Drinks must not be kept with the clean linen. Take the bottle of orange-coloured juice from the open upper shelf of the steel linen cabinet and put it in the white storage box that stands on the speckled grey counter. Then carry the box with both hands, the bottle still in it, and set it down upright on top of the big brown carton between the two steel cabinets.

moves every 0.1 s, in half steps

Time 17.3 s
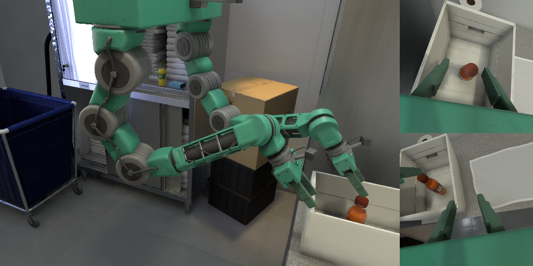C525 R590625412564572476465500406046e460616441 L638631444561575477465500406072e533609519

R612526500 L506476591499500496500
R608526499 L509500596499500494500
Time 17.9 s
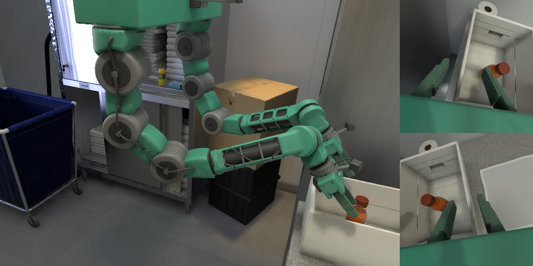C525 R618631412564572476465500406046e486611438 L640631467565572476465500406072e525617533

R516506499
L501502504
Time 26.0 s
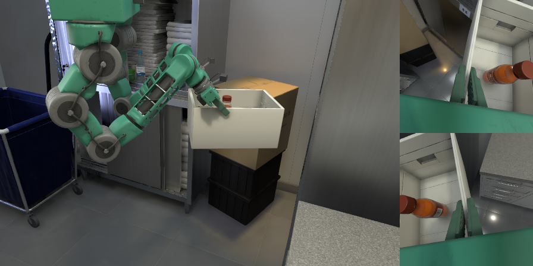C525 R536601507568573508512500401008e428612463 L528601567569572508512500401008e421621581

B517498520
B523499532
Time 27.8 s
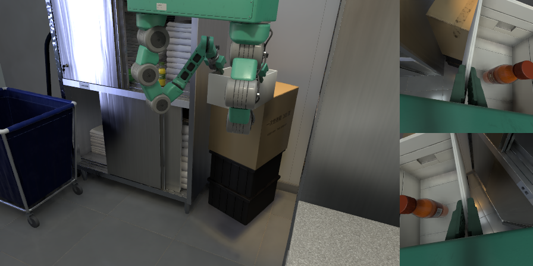C525 R587601635539573557582500443008e547612523 L537600669539572557582500443008e455621597

B530499541
B522499532
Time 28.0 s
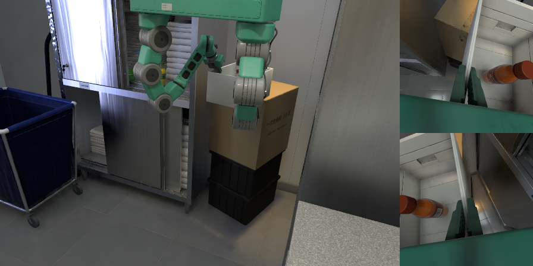C525 R587600645536572559585500448008e553612531 L535600676536572559585500448008e457621599

B515499521
B508499511
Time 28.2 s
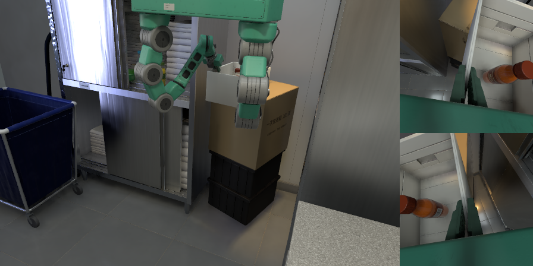C525 R586601649534573560587500450008e557612536 L533600679534572560587500450008e458621600

hold
hold
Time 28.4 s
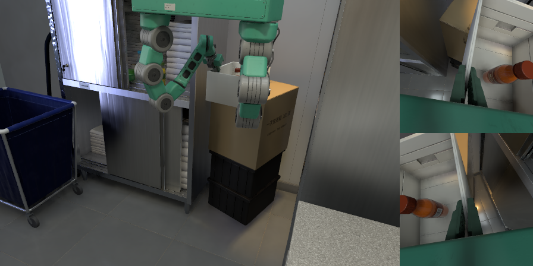C525 R586601649534573560587500451008e557612537 L533600679534572560587500451008e458621601

hold
hold
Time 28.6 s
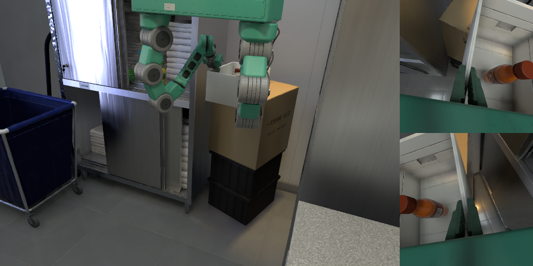C525 R586601649534573560587500450008e557612536 L533600679534572560587500451008e458621601

hold
R509498516500500500500 L509498516500500500500
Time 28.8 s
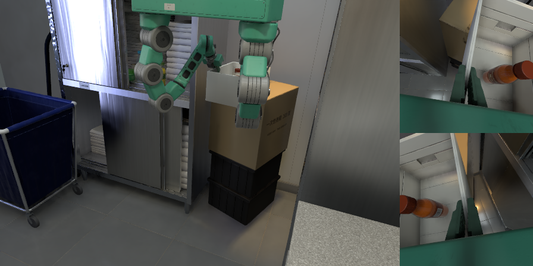C525 R586601649534573560587500450008e557612537 L533600679534572560587500451008e458621601

R518498532 L518498534
R530496555 L531496557
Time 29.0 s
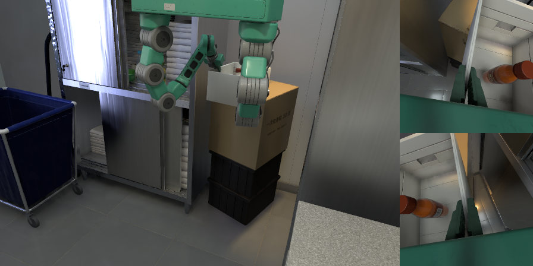C525 R588601654534573559587500450008e557612540 L536601683534573559587500450008e461621603

R537494569 L537494569
R543496580502500498500 L545496582502500498500
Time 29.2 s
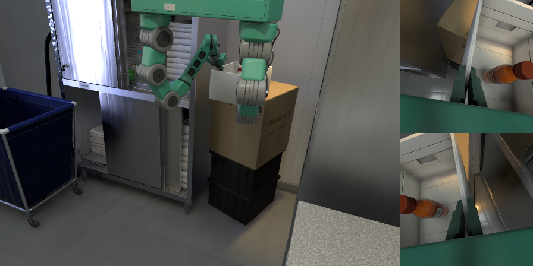C525 R592601661534573559587500450008e559611547 L540601691534573559587500450008e466620607

R548496587 L549496590
R547498589 L549498591
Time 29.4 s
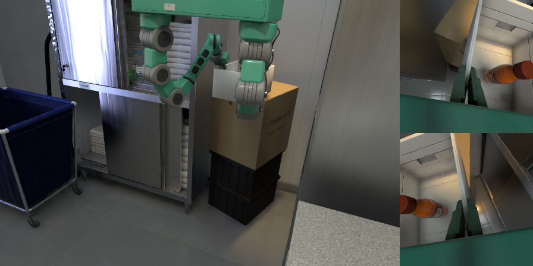C525 R597601670535573559586500450008e560610555 L545601700535573559586500450008e471619613

R547498589 L549496591
R549496591502500498500 L549496591502500498500
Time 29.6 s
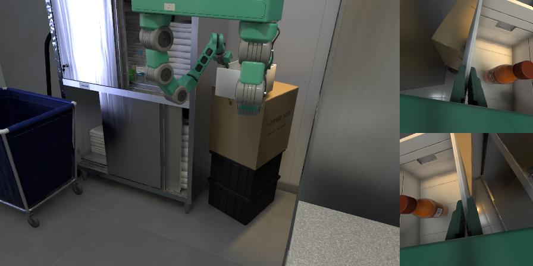C525 R602601679535573559586500449008e563608564 L550601710535573559586500449008e476616619

R549496591 L548496593
R549498590 L549496591
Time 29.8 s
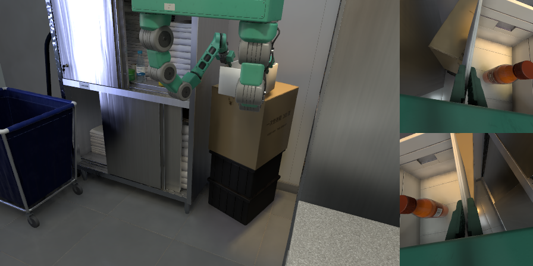C525 R607601689535573559586500449008e565606572 L555601719535573559586500449008e480613625

R549498590 L549494591502500500500
R549496591500500498500 L551496592
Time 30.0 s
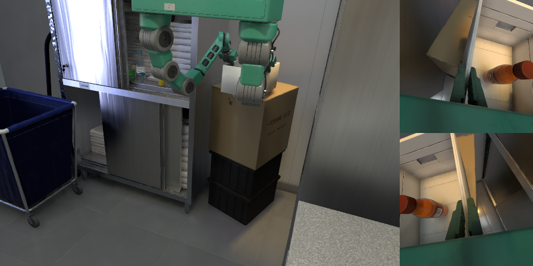C525 R612602698535573559586500449008e568602579 L560601729535573559586500449008e485609631

R549496591500500498500 L550496594
R549496591 L548496593502500498500
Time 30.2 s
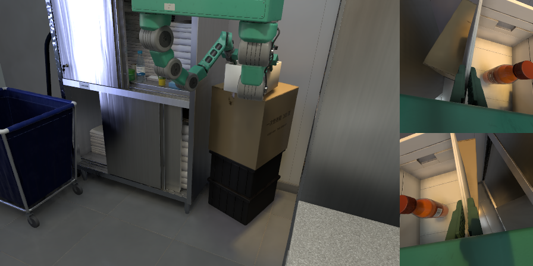C525 R617602708535573558586500448008e571597587 L565602738535573559586500449008e489604637

R549496590502500498500 L549494591
R549496590 L551494592502500498500
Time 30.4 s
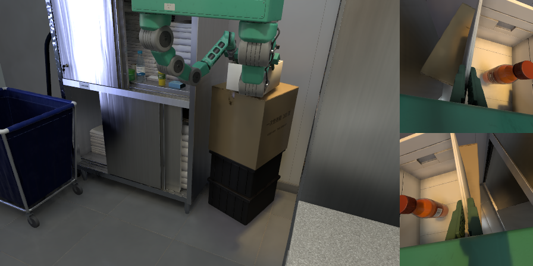C525 R622602717536573558586500448008e573592594 L570602748536573559586500448008e492598643

R549496591 L551494592
R547498589500500498500 L549496591
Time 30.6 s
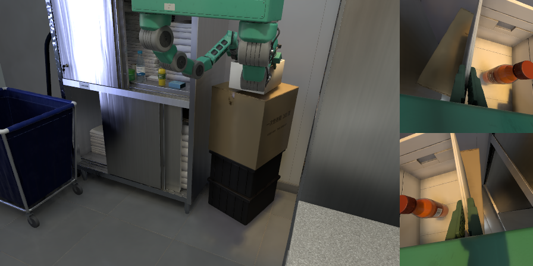C525 R627602726536573558585500448008e577585601 L575602757536573559585500448008e496590649

R544504584 L546502585502500500500
R536516566 L537514569
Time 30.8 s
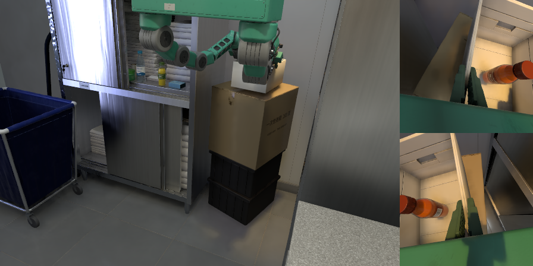C525 R632603735536573558585500448008e579575608 L580603766536573559585500448008e499580655

R527530548 L529526551
R515538526500500498500 L515536527
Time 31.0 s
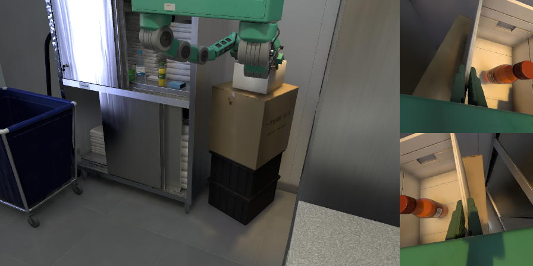C525 R634607739536573558585500447008e581569612 L582607770536573559585500447008e502572658

R506534511 L506532511
R501520504 L501518504
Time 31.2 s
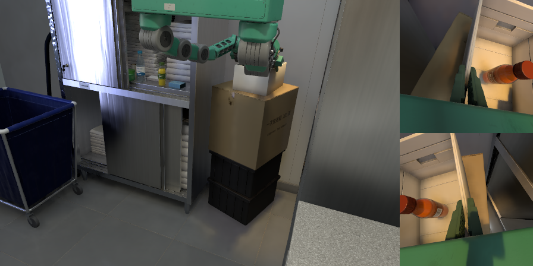C525 R634610740537572559585500447008e582567613 L583609771537572559585500448008e502570659

L500506502500500500500
hold
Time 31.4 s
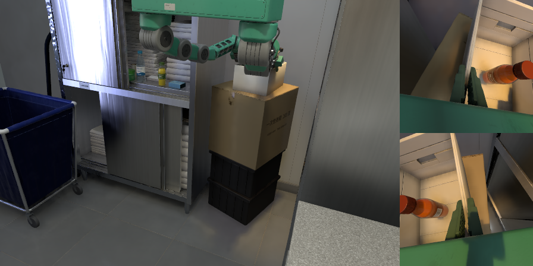C525 R634610740537572559585500447008e581567613 L583609771537572559585500447008e502570659

hold
R500510498500500502530 L500506500500500502530
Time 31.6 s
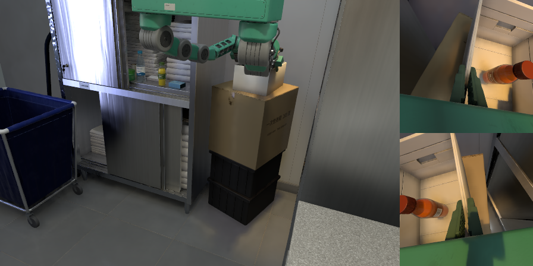C525 R634610740537572559585500447008e581567613 L583609771536572559585500447008e502570659

hold
L500506500500500500500
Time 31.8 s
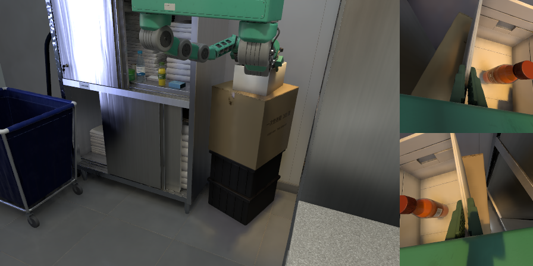C525 R634610740536572559585500447009e582567613 L583609771536572559585500447008e502569659

hold
hold
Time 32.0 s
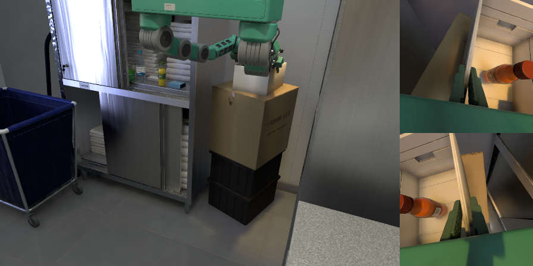C525 R634611740536573558585500447023e582568613 L583610771536572559585500447013e502570659

hold
hold
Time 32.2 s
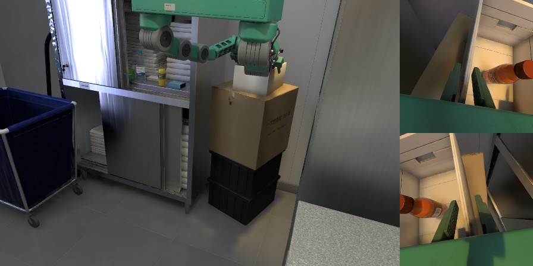C525 R634611740536573559585500447038e582568613 L583610771536572559585500447030e502570659

hold
hold
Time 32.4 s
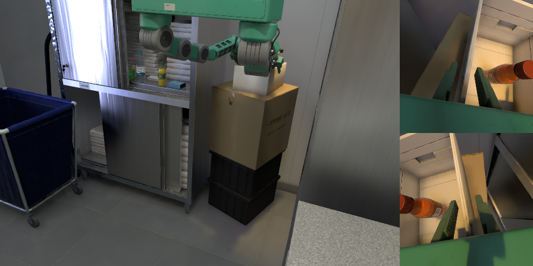C525 R634611740536573559585500447038e582568613 L583610771536572559585500447038e502570659

hold
R500496500 L500498498
R497482495 L497482493
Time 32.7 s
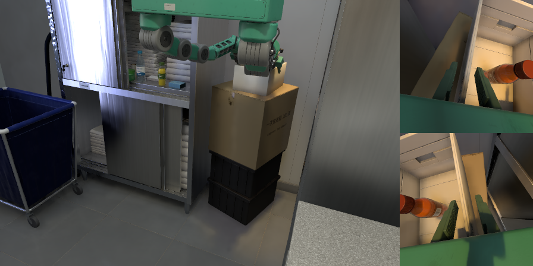C525 R634610739536573559585500447038e582568613 L583610771536572559585500447038e502570659

R492464488 L493464486
R484444478 L486444477
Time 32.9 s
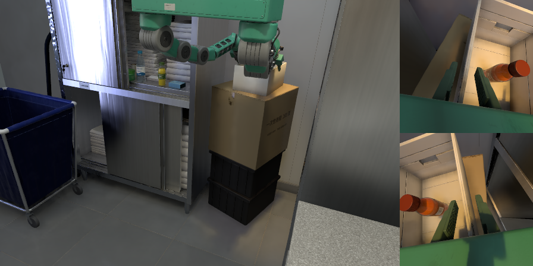C525 R633606738536572559585500447038e581569612 L582605769536572559585500447038e501572658

R478436467 L478436467
R469436449 L469438451
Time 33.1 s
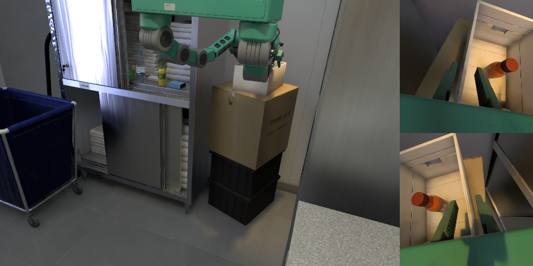C525 R631599734536572559585501447038e580572610 L579598766537572559585500447038e500576657

R460450435 L458450434
R450466423498500500500 L451466421
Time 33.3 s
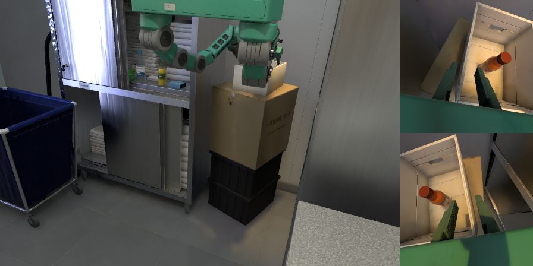C525 R626594727536572559585500447038e578578605 L575593758537572559585500447038e498583653

R449476418 L449476418
R452482423 L452484423
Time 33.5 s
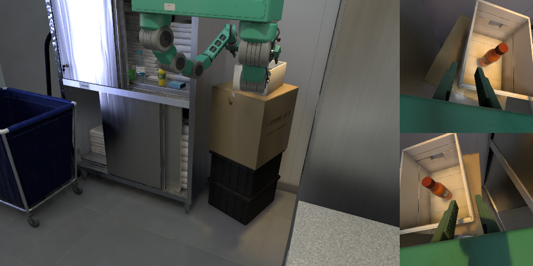C525 R621591718536572559585500448038e575584600 L569591750537572559585500447038e495590649

R459486432e475530450 L459486432e486530477
R468490449 L468488449e484532476
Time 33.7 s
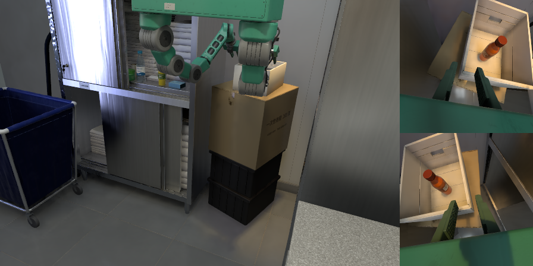C525 R617590712536572559585500448038e573588595 L566589743536572559585500447038e493594645

R477492463 L477492465e489524484
R487500481 L486500481e493516493
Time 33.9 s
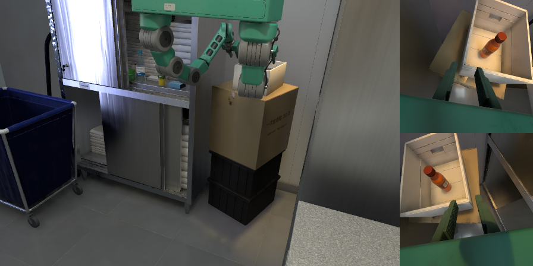C525 R615589708536573559585500448038e571590592 L563589740537572559585500447038e491598643

hold
hold
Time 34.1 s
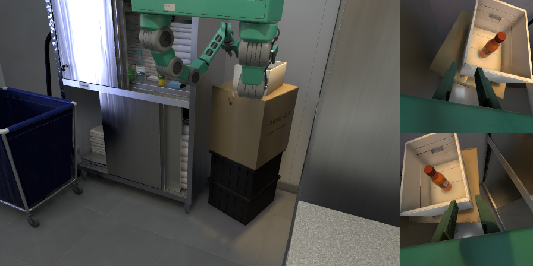C525 R615589708536572559585500448038e571590591 L563589739536572559585500447038e491598642

R500500500
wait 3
L500502498
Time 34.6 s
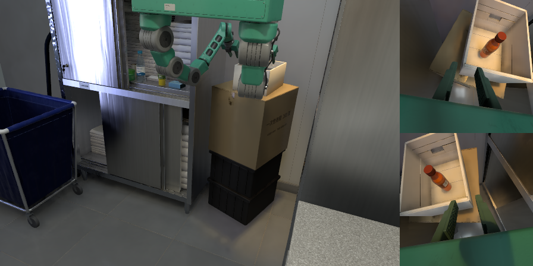C525 R615589708536573558585500447038e571590592 L563589739536572559585500447038e491598642

hold
hold
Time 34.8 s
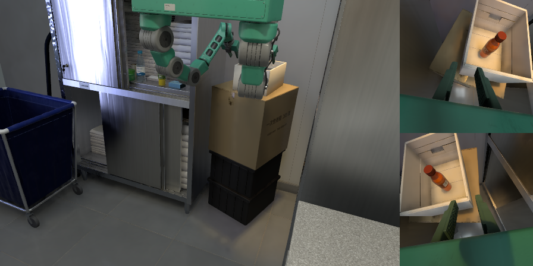C525 R615589708536573558585500447038e571590592 L563589739536572559585500447038e491598642

hold
hold
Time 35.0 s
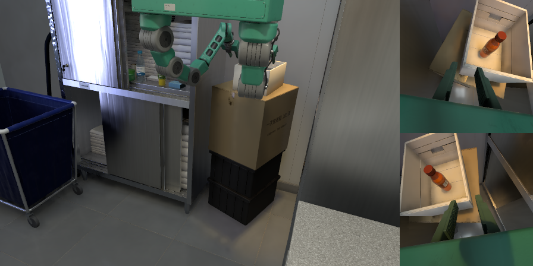C525 R615589708536573558585500447038e571590592 L563589739536572559585500447038e491598642

hold
hold
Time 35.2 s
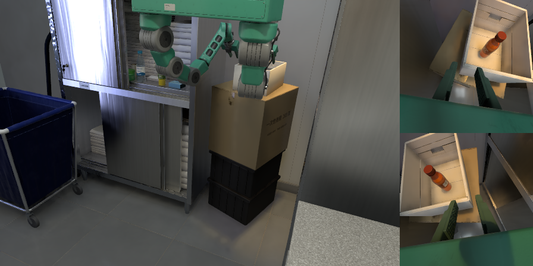C525 R615589708536573558585500447038e571590592 L563589739536572559585500447038e491598642

hold
hold
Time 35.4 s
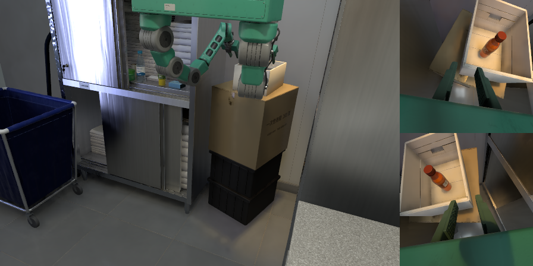C525 R615589708536573558585500447038e571590592 L563589739536572559585500447038e491598642

hold
hold
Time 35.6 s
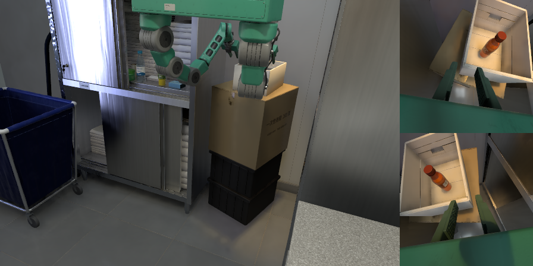C525 R615589708536573558585500447038e571590592 L563589739536572559585500447038e491598642

done
